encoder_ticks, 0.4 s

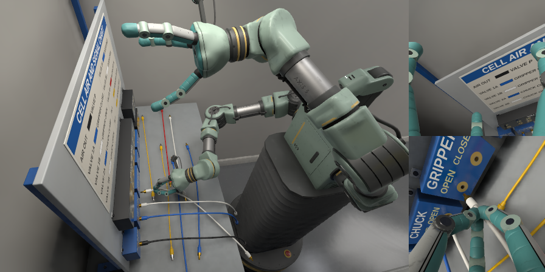R joints 71 16 -89 92 39 -95 -64, 685 -42 924, 87 -5 -49, -49 2 -87, 0, tips 0 -2 147, 6 5 149, -7 4 149. L joints 139 11 -95 67 -139 82 -51, 655 41 1535, 98 0 -17, 0 -100 0, 142, tips 0 82 147, 71 -41 147, -71 -41 147. Torso joints 360. Base. Camera 639 403 1732, -19 -65 -74, -98 20 8
2855,2234,1041,3096,2492,968,1318,0,0,-2,147,6,5,149,-7,4,149,3631,2168,965,2805,471,2977,1464,142,0,82,147,71,-41,147,-71,-41,147,360,0,0,2048

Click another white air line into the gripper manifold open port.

2856,2228,1050,3088,2509,948,1324,67,0,35,114,-39,-22,93,38,-22,95,3631,2168,965,2805,471,2977,1464,142,0,82,147,71,-41,147,-71,-41,147,360,0,0,2048
